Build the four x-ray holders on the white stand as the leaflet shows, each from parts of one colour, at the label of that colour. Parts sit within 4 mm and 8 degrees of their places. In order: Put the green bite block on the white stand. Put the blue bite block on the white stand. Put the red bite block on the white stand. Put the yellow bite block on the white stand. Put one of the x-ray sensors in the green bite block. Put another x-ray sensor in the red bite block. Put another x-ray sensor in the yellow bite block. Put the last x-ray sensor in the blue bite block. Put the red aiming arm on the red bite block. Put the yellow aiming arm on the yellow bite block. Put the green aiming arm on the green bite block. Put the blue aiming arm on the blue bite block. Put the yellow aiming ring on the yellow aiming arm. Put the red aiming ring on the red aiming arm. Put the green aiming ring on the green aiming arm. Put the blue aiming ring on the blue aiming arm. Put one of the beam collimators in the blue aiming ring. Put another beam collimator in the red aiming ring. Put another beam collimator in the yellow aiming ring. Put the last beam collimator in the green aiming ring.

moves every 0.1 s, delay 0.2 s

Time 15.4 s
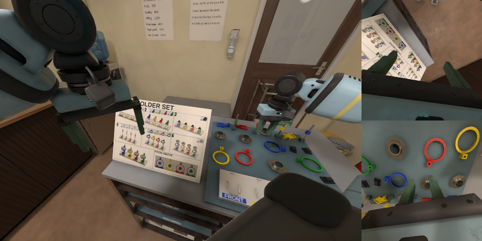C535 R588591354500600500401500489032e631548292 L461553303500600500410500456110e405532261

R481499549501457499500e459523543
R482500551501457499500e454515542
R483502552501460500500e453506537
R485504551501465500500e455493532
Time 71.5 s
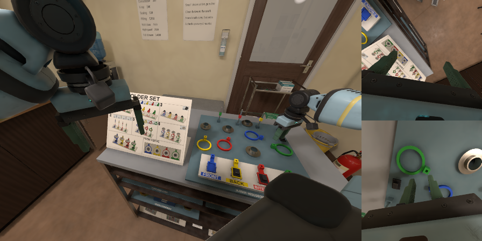C535 R628610362501600500402500482030e634545286 L462553303500600500410501456110e405532261

R529507519500519500500
R522506514501513499500
R513503509501507499500
R505501504
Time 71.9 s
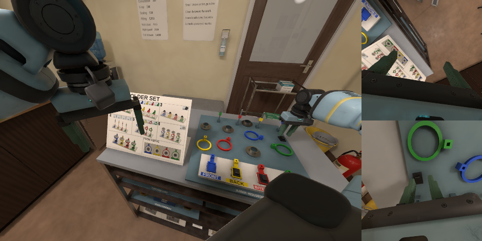C535 R641613370500600499401500514030e629553294 L461553303500600500410500456110e405532261

hold
hold
R501504500
R501508500
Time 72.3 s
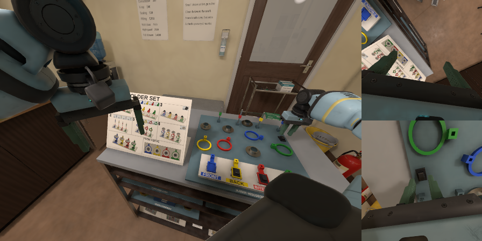C535 R642614371501600500401501516030e628554296 L461553303500600500410500456110e405532261

R500512500
R500513500
R500512500
R499508500
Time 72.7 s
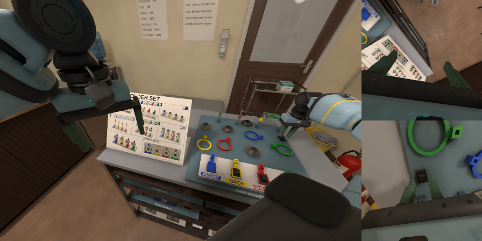C535 R643618371501600500401501516030e628555296 L461553303500600500410500456110e405532261

R499504501
R500502500
hold
hold
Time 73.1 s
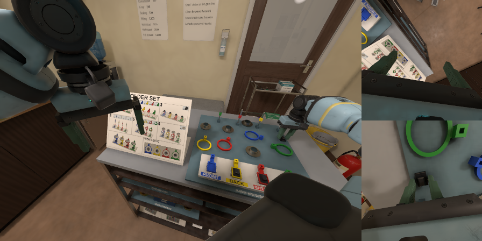C535 R642621371501600500401501516030e628556296 L462553303500600500410500456110e405532261

hold
R500500500500500500479
hold
hold
hold
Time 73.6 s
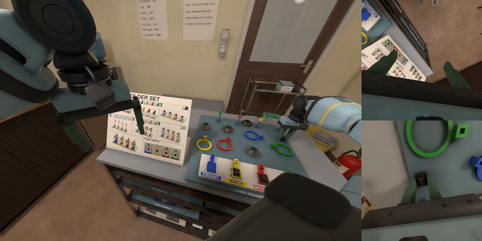C535 R643621371501600500401501516014e628556296 L462553303500600500410500456110e405532261

hold
R500500500500500500495
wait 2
R497489499500497500500
R491479496500493500500
R477478490500485500500
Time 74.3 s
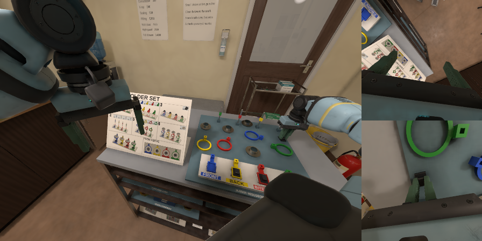C535 R642619371501600500401501514013e628555296 L461553303500600500410500456110e405532261

R464481484500477500500
R457485481500471500500
R454489480499467500500
R453492480499464500500e506493490
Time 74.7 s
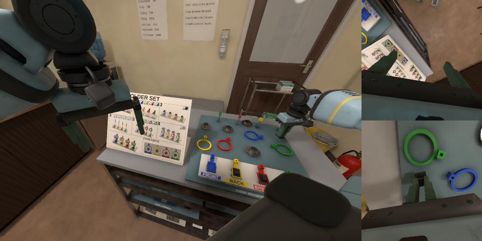C535 R628610365501600501402502482013e633547289 L461553303500600500410500456110e405532261

R453493481500461500500
R453494481500460501500
R454495481499459501500
R455496481499459500500
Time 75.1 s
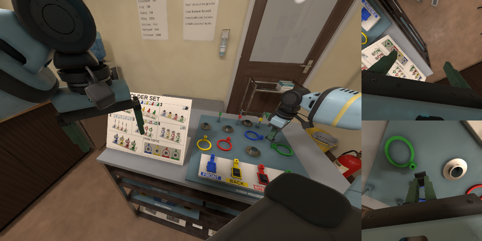C535 R607607357501600501428502431013e635544285 L462553303500600500410500456110e405532261

R456497481500459500500
R456497482500459500500
R456498482499459500500
R456498482499459500500
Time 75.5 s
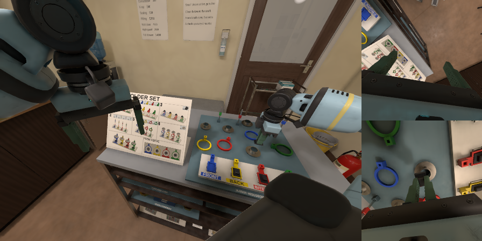C535 R587606348501600501483501402013e634545287 L462553303500600500410500456110e405532261

R455499481499459501500
R454499480500459501500
R454500481500461500500
R453500481500462500500e478519526
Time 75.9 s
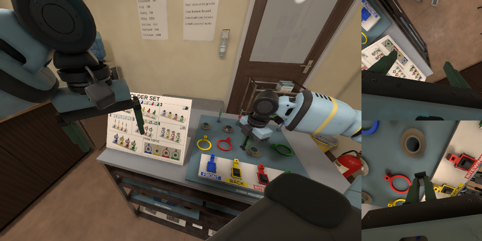C535 R567605340500600501545501411013e629552294 L462553303500600500410500456110e405532261

R453501480499463500500e475519527
R453502480499466500500e471519528
R454505481499470500500
R461508484500476500500
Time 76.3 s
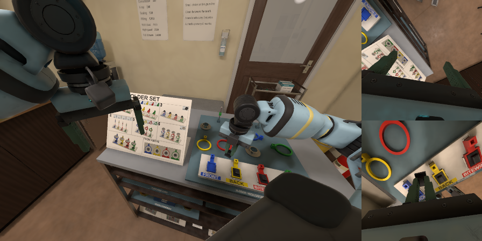C535 R546606331500600500586500449013e618561307 L461553303500600500410500456110e405532261

R471512487500483500500
R484515493500491501500
R495516498
R500510500
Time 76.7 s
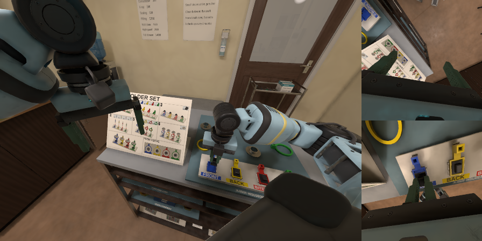C535 R533610326500600500597500474013e608568314 L462553303500600500410500456110e406532261

hold
R500500500
hold
hold
R500502500
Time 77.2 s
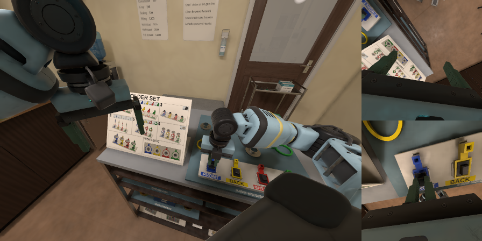C535 R533613326500600500597500474013e608569313 L462553303500600500410500456110e405532261

R500505500500500499500
R500507500
R500506500
R500505500
R500505500
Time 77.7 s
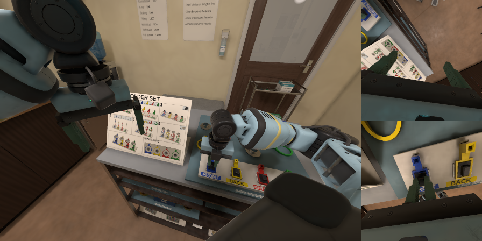C535 R533615326501600500597499474013e608570313 L461553303500600500410500456110e405532261

hold
hold
hold
R500500500500500500511
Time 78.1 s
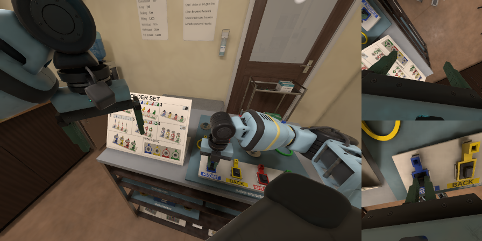C535 R533617326501600500597499474013e608570313 L461553303500600500410500456110e405532261

hold
hold
hold
R500493500
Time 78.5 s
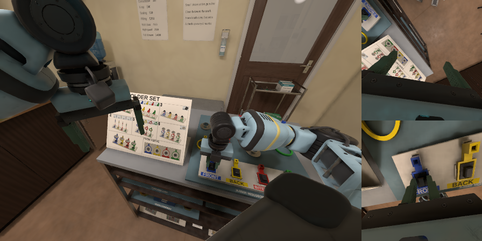C535 R533617326501600500597499474024e608570313 L461553303500600500410500456110e405532261

R500480500
R500478500
R500488500
hold
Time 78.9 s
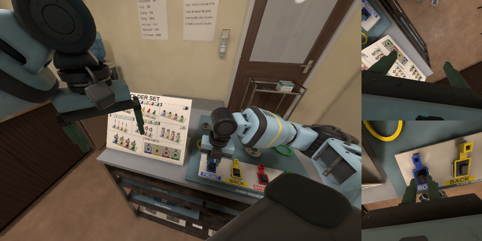C535 R533610326501600500597499474024e607568314 L461553303500600500410500456110e405532261

hold
hold
B500498505
B501491519
B502484535
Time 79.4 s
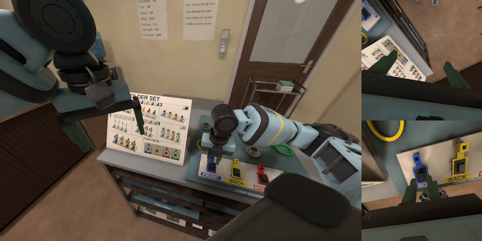C535 R533610326501600500597499474024e607568314 L462553303500600500410500456110e405532261

B502480544
R501501501 B502482540
B501489524
hold
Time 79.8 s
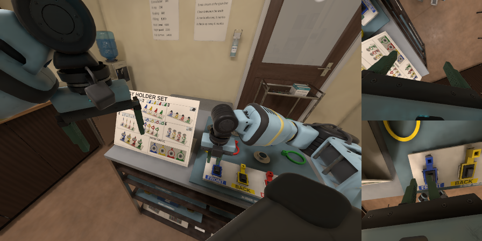C536 R533610326501600500597499474024e606568315 L461553303500600500410500456110e405532260

hold
hold
hold
hold
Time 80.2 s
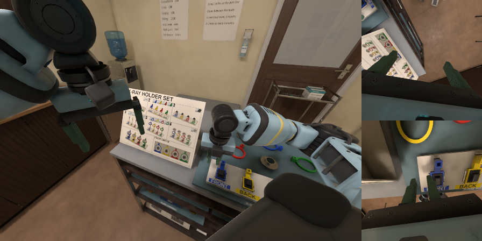C535 R533610326501600500597499474024e607568314 L462553303501600500410501456110e406532261

hold
hold
R509494507
R519487515
